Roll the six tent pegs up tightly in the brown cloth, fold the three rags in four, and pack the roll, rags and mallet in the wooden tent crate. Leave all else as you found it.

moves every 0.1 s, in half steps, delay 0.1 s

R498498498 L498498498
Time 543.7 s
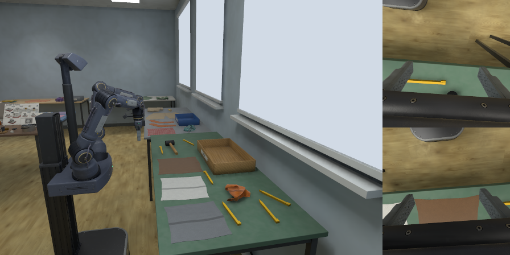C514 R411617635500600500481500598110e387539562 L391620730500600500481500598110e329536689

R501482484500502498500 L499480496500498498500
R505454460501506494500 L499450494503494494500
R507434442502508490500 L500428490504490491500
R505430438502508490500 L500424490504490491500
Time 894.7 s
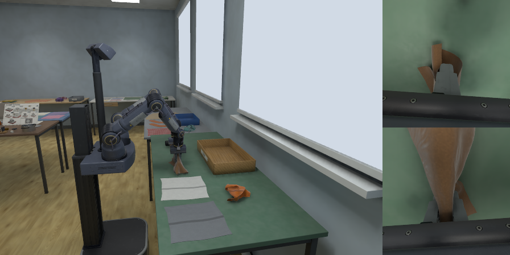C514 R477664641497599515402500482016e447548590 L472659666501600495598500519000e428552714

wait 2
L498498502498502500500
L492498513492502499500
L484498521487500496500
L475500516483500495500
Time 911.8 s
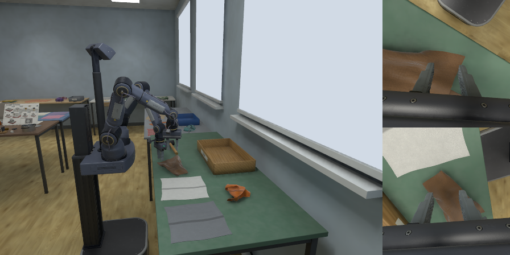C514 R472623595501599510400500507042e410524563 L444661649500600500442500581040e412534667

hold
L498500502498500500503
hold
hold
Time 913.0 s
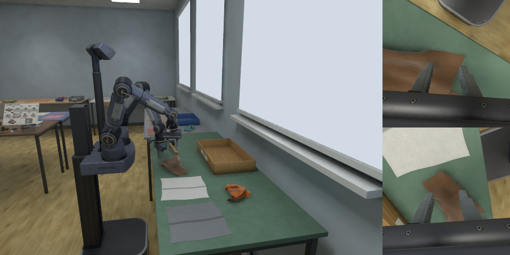C514 R472623595500599510400500507042e410524563 L444661649500600499442501581043e412534668

L494520499502506500500
L494524497502506500500
L494524497500506500500
L494524497500508500500
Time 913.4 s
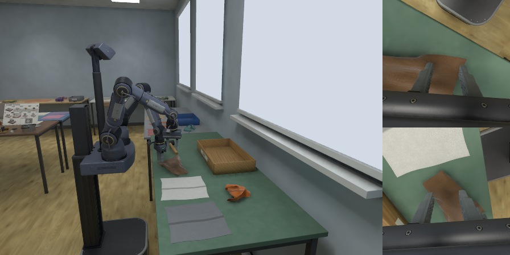C514 R472623595500599510400500507042e410524563 L444665648500600500445500583043e414536666

L496522497500506500500
L496512497500504500500
hold
hold
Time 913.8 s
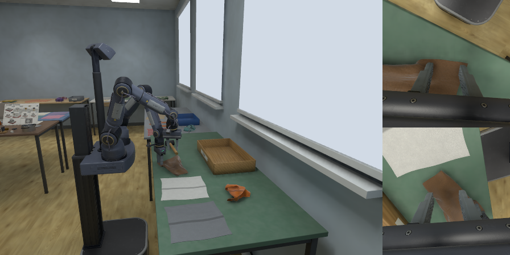C514 R472624595500599510400500507042e410524563 L443669647500600501448499586043e416539664

hold
L500500502
hold
L500502500
L500504500498500500500
hold
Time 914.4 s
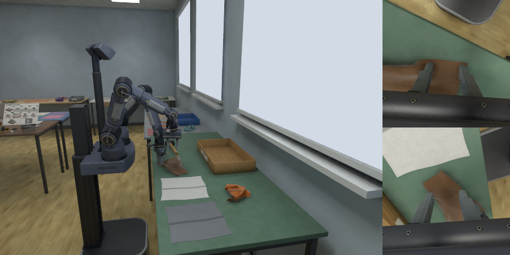C514 R472623595500599510400500507042e410524563 L444670647500600500448499586043e417539664

hold
L498498502500498500497
hold
hold
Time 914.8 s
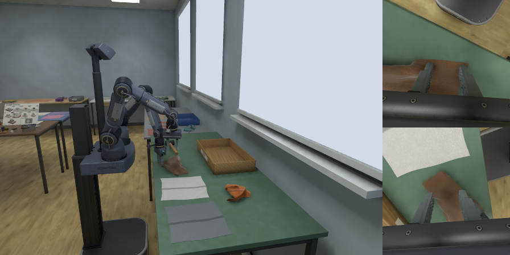C514 R472623595500599510400500507042e410524563 L444670647500600500448500585043e417540664

hold
L498500502
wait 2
L498498502500500500503
hold
L498500502
L498502502
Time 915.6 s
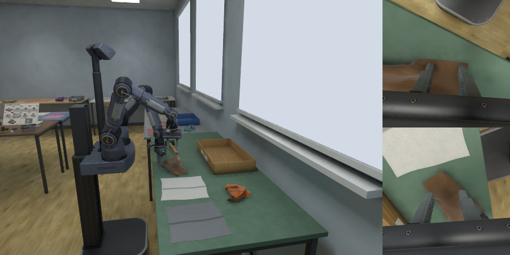C514 R472623595500599510400500507042e410524563 L444670647500600500448500585040e417540664

L498504502500500500497
L498504500500500500493
hold
L498504502
L498504502500502500504
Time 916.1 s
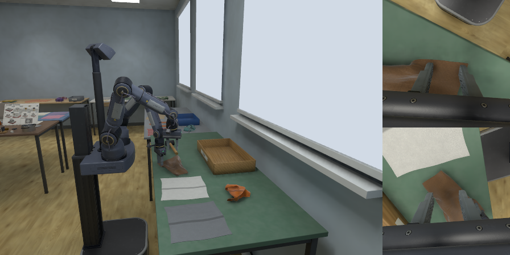C514 R472623595501599510400500507042e410524563 L444670647500600500448500585043e417540664

hold
L498504502500500500500
L498502502500500500497
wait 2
L498504502
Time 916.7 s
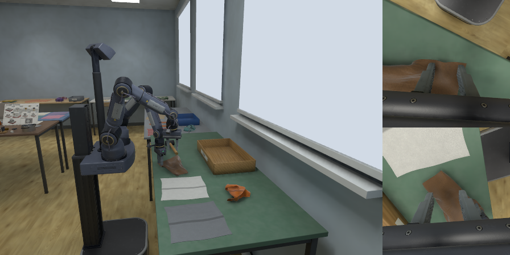C514 R472624595500599510400500507042e410524563 L444670647500600500448500586037e417540664

hold
L498502502
L498502502500500500496
L498504500
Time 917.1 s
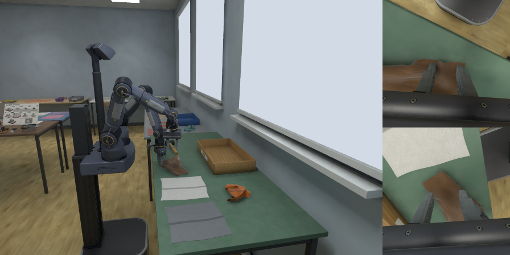C514 R472623595501599510400500507042e410524563 L444670647500600500448500586033e417540664

L498504500500500500496
L498502500
L498502500500500500496
hold
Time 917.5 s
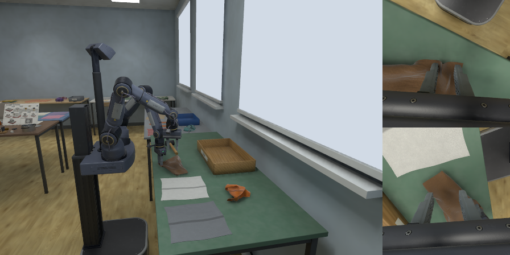C514 R472623595501599510400500507042e410524563 L444670647500600500448500586026e417540664

L498504500500500500496
hold
L498502500500500500496
L500502498
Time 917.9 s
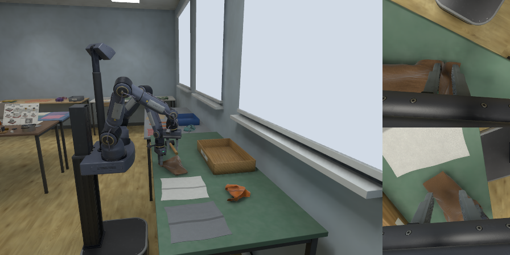C514 R472623595501599510400500507042e410524563 L444670646500600500448500586018e417540664

L500504500500500500496
L498504500
L498502500500500500497
hold
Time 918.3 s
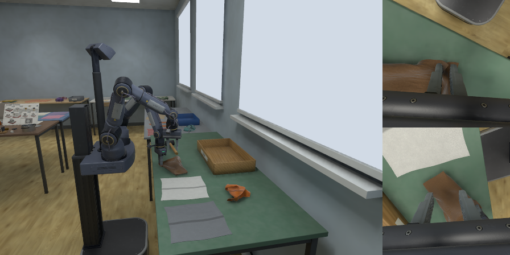C514 R472623595501599510400500507042e410524563 L445670646500600500448500586012e417540663

L498504500500500500495
L498504498
L498504498
L498502498
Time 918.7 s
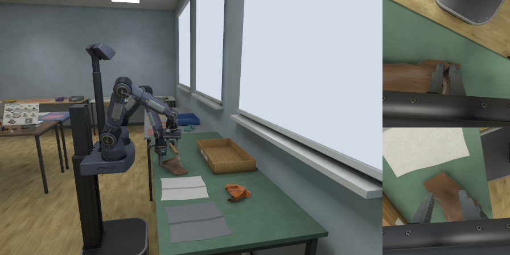C514 R472623595501599510400500507042e410524563 L445670646500600500448500586009e417540663

hold
L500502498
hold
hold
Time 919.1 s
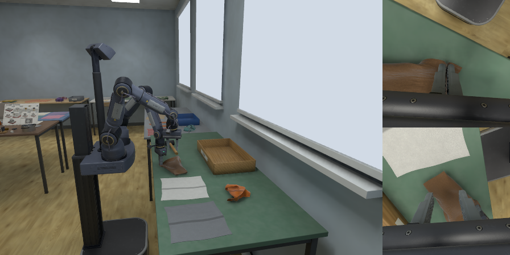C514 R472624595500599510400500507042e410524563 L445670645500600500448500586002e417541663

L498502502
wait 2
L502484502
L508470503498504498500
L509462504498506498500
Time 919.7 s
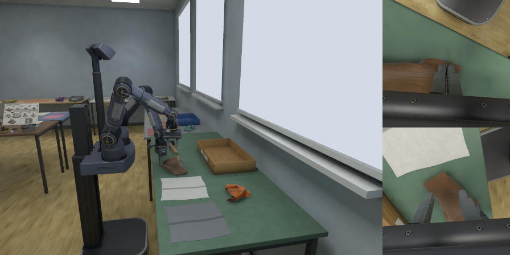C514 R472624595500599510400500507042e410524563 L445669645500600500448500586002e417540663

L509460504500506500500
L513460504500506500500
L517462505500506500500
L519464506500506500500
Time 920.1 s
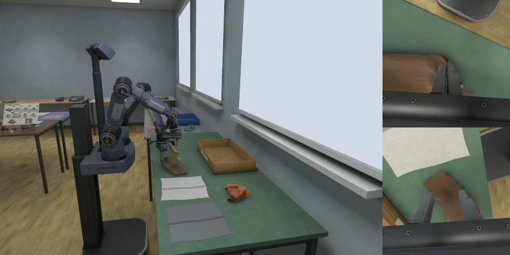C514 R472623595500599510400500507042e410524563 L448661646500600500452501588002e414535668

L521466506500506500500
R498498502 L523466506500506500500
L523466506500506500500
L521466506500506500500
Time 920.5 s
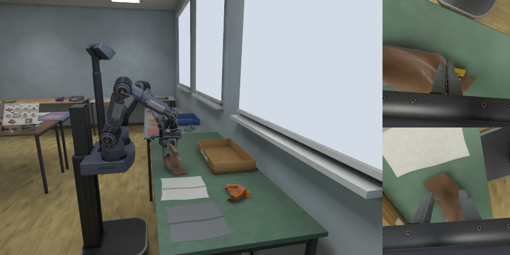C514 R472623595500599510400500507042e410524563 L453654647500600500456500590002e412533672

L523466506500506498500
L523470506500508500500
L527472507500508500500
L529476507500508500500
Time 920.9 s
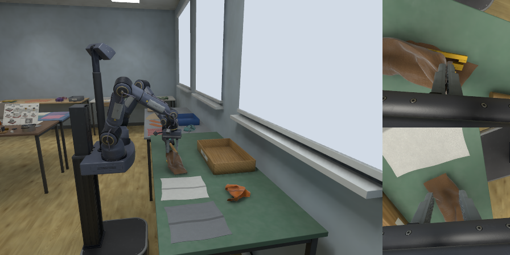C514 R472623595501599510400500507042e410524563 L458647648500600500461500592002e411531675

L531478508500508500500
L533478508500508500500
L533478508500508498500
L533478510500510498500
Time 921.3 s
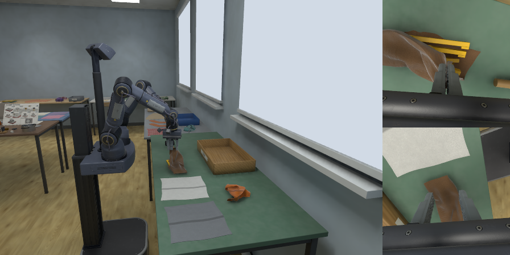C514 R472623595501599510400500507042e410524563 L466642649500600500466500594002e413532677

L533478510500510500500
L535478508500508500500
L533482508498508500500
L533488508499510496500
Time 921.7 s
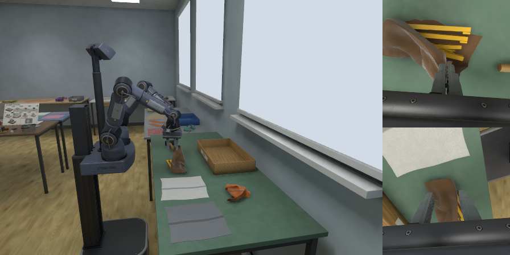C514 R472623595501599510400500507042e410524563 L473638651500600500473500596002e415534679

L537496511501510494500
L538502513501510494500
L540502513501510492500
L540502513501510492500
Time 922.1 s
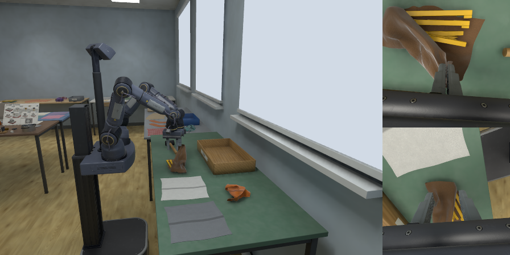C514 R472623595501599510400500507042e410524563 L481637653503600500480501598002e419536680

L538502513501510492500
L541502512501510492500
L537500511501510492500
L521500508
